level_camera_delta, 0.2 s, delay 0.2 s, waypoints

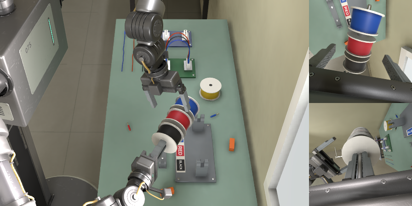R 22 1099 827, 46 -1 89, 0 100 1, 10. L 47 1027 929, 30 94 -16, 84 -34 -43, 110. Base. Camera 1358, 0 74 67, 100 0 0

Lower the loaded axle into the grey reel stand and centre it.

R500498500503499499490 L513548490499501499500 B500500500
